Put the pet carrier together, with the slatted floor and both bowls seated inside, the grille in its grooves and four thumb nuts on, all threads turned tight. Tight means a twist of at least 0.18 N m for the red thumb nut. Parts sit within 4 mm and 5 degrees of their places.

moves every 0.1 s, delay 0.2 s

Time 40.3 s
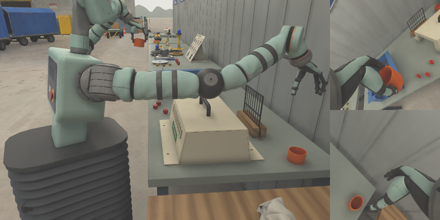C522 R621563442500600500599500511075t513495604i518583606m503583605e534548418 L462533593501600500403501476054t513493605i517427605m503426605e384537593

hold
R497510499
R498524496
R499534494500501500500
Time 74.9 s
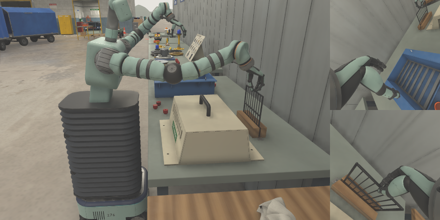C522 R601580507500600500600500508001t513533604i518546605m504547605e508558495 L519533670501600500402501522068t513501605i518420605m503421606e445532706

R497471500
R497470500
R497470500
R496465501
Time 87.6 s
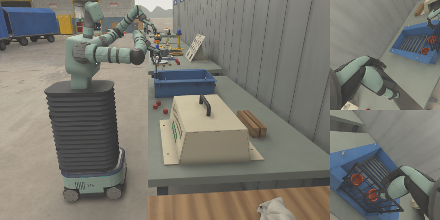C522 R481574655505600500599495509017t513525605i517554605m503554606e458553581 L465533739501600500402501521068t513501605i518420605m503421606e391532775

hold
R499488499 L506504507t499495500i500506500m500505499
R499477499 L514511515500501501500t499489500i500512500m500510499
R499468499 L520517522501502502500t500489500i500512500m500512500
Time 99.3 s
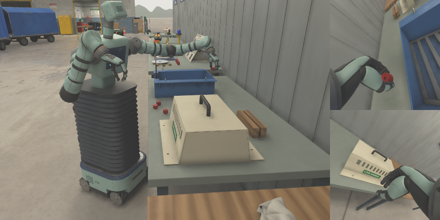C522 R452566498517599501589485458017t513524605i517554605m503554606e385588517 L585590682496600505436493577021t513479604i518446605m504445605e507563719

R498503499 L491448496498501499500
L491447496498501499500
L490448495498501499500
L491449495498500499500
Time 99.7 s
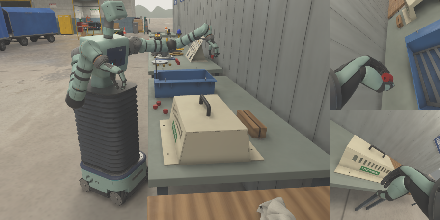C522 R451572495520598500587483453017t513524605i517554605m503554606e387595522 L583570680497600504437496577021t513479604i518446605m504445605e508553719

L492452496498500499500
L493461497
L494471498
L496485499500501499500
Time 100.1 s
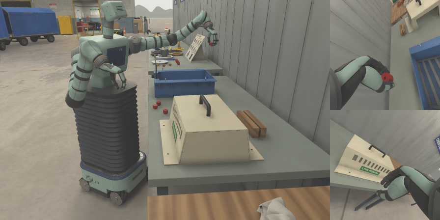C522 R451572495519598500587483454017t513524605i517554605m503554606e387595522 L579545678500600501437499578021t513479604i518446605m504445605e509542716

L498495500
hold
hold
hold
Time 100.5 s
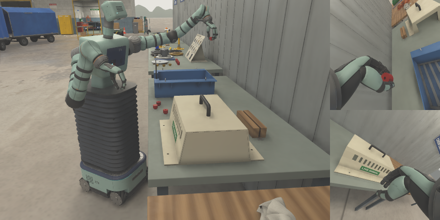C522 R451572495519598500587483454017t513524605i517554605m503554606e387595522 L578538677500600501438500578021t513479604i518446605m504445605e510537714

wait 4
Rt503501500i501504501m500501500
Rt523512497i502522500m500510503
Rt538527487i503542493m500536502
Rt537541474i504553481m500561489
Rt517547464i503539481m500558480
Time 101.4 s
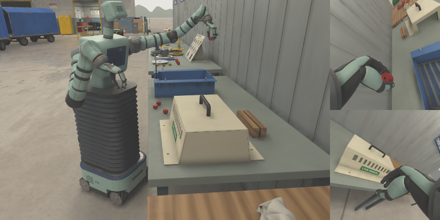C522 R451572495519598500587483454020t520527605i518562606m503557606e387595522 L578538677500600501438500578021t513479604i518446605m504445605e510537714

Rt497539469i501521486m501537479
Rt489524480i500508493
Rt493509493i500501499m500504495
Rt497502499i499487507m500493505
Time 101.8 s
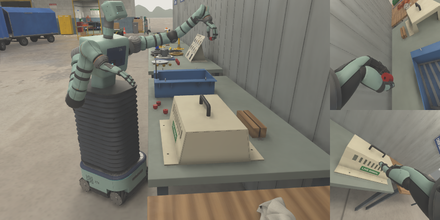C522 R451572495519598500587483454029t557577569i522614588m503623592e387595522 L578538677500600501438500578021t513479604i518446605m504445605e510537714

Rt502498502i498467509m500472513
Rt501497504i498459502m500454509
Rt503497503i499468495m500457500
Ri499485495
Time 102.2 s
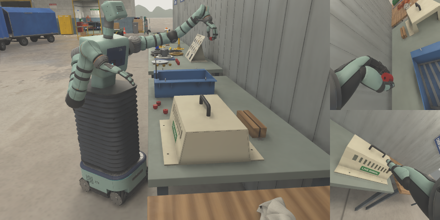C522 R451572495519598500587483454010t550586563i521600594m504616596e387595522 L578538677500600501438500578021t513479604i518446605m504445605e510537714

Rt501499500i500494496
Rt499499501m500495497
Rt501498501
Rt503498501 B501498503
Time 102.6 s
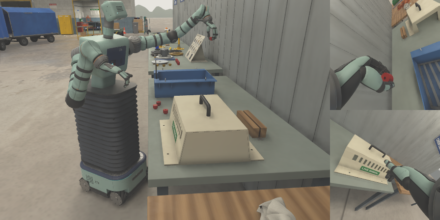C522 R451572495519598500587483454000t552583566i519569589m504574596e387595522 L578538677500600501438500578021t513479604i518446605m504445605e510537714

B505491513
B510482526
B514474539
B519467550
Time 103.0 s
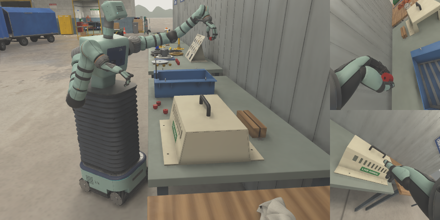C522 R453572495519598500588482455000t554581567i520568588m504571594e390595520 L577538679500600500437500577021t513479604i518446605m504445605e508537714

L498498497 B523460560
B526456567
L499499500 B528453571
B529452573
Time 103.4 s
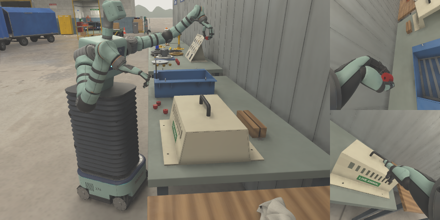C522 R476572489519598503593483469000t554581567i520568588m504571593e409595505 L571538689500600501426500567021t513479604i518446605m504445605e498537714

B528454571
B526456567
B523460561
B520466551
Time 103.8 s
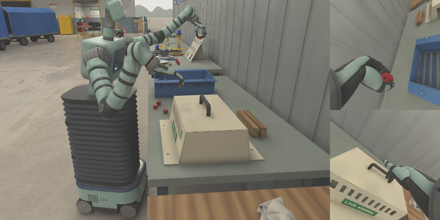C522 R507572486518598507598483487000t554581567i520568588m504571593e442595488 L561538701500600501414500551021t513479604i518446605m504445605e482537712

B516474540
B510482528
B505491514
R497496503
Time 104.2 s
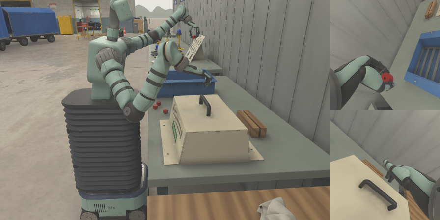C522 R535573489517598510598483505000t554581567i520568588m504571593e468595480 L550538710500600501407500536021t513479604i518446605m504445605e472537708

hold
hold
hold
hold
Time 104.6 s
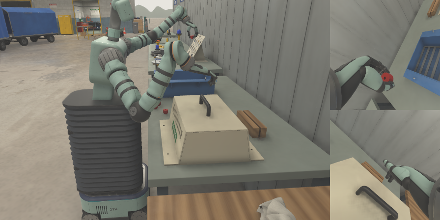C522 R540572492517598510598483508000t554581567i520568588m504571593e472595479 L547538713500600501405500532021t513479604i518446605m504445605e470537708

hold
hold
hold
R496505499
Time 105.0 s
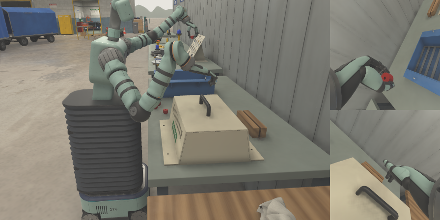C522 R541572492516598510598483508000t554581567i520568588m504571593e473595479 L548538713500600501405500532021t513479604i518446605m504445605e470537707

R495513498
R496515498
R498513499
R499507499e501508510
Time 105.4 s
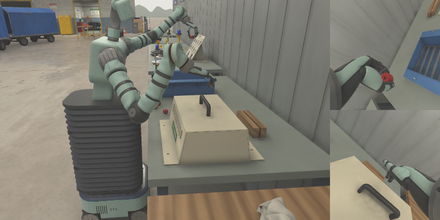C522 R540575491517598510598483508000t554581567i520568588m504571593e471598481 L548538713500600501405500532021t513479604i518446605m504445605e470537707

hold
hold
hold
R500507501
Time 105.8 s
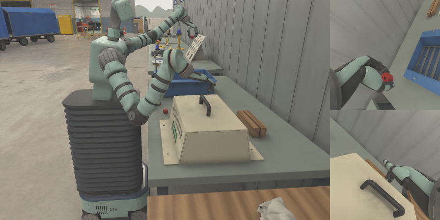C522 R539579491517598510598483508000t554581567i520568588m504571593e470601484 L548538713500600501405500532021t513479604i518446605m504445605e470537707

R501516502500501500500
R501519502
R500518502e498515519
R499518502
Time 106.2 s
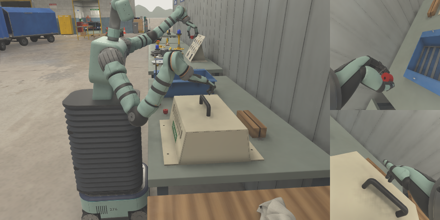C522 R540583491516598510598483508000t554581567i520568588m504571593e469604487 L548538713500600501405500532021t513479604i518446605m504445605e470537707

R498517502
R495512501
R492506499
R493502499
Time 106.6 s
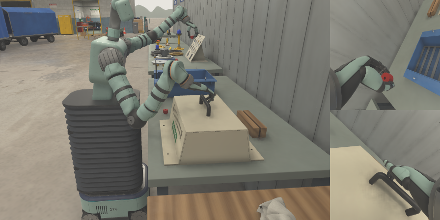C522 R540592492517598510598483508000t554581567i520568588m504571593e466610493 L548538713500600501405500532021t513479604i518446605m504445605e470537707

hold
hold
hold
Ri499489494m500488493
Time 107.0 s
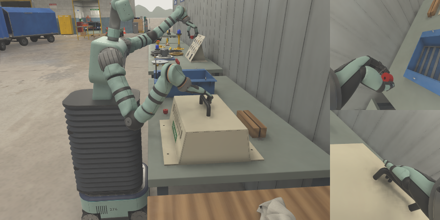C522 R538594492517598510598483507000t554581567i520568588m504571593e464612494 L548538713500600501405500532021t513479604i518446605m504445605e470537707

hold
Ri499489494m500489493
Ri500491493m500490492
Ri500492492m500491491
Ri500501500m500493491
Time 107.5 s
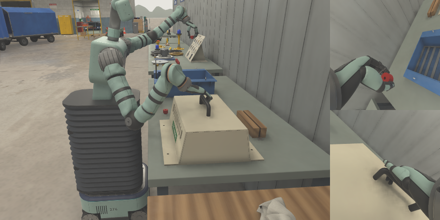C522 R538594492516598510598483508000t554581567i519558582m504560587e464611494 L548538713500600501405500532021t513479604i518446605m504445605e470537707

Rm500494491
Rm501494490
Ri500499499m500498497
Rm500499499
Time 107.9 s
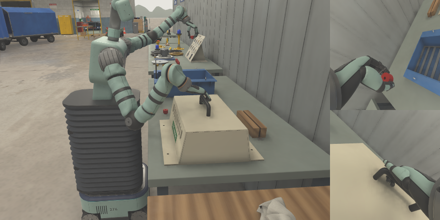C522 R538594492516598510598483508000t554581567i519553579m504549575e464611494 L548538713500600501405500532021t513479604i518446605m504445605e470537707

Rt499500500i500497497m500499498
Ri500497497
Ri500496496m500498496
Rt498501500i500496495m500499496
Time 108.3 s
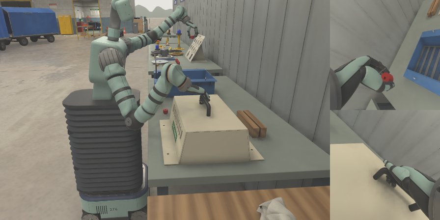C522 R538594492516598510598483508000t554581567i519552578m504545570e464612494 L548538713500600501405500532021t513479604i518446605m504445605e470537707

Rt497501500i500496495m500499496
Rm500499496
Ri500497496m500499496
Rt497501499i500497496m500499496
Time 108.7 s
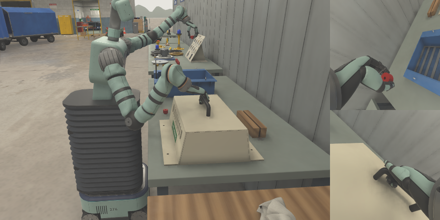C522 R538594492516598510598483508000t552582567i518548574m504544566e464612494 L548538713500600501405500532021t513479604i518446605m504445605e470537707

Rm500499496
Rt496502499i500498496m500499496
Ri500498496m500499496
Ri500498496m500500496
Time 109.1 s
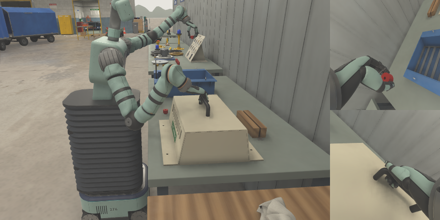C522 R538595492516598510598483508000t549583566i519545571m504542563e464612494 L548538713500600501405500532021t513479604i518446605m504445605e470537707

Ri500498496m500500496
Ri500498496m500500496
Ri500498496m500500496
Ri500498496m500500496
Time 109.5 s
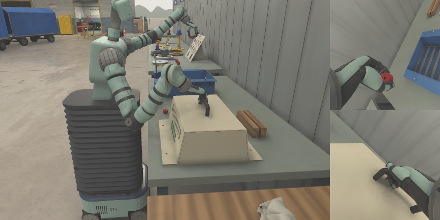C522 R538595492516598510598483507000t547584565i518542568m504541560e463612494 L548538713500600501405500532021t513479604i518446605m504445605e470537707

Rt502499501i500499496m500500496
Rt505498501i500499496m500500496
Rt507497501i500499496m500500496
Ri500499496m500500496
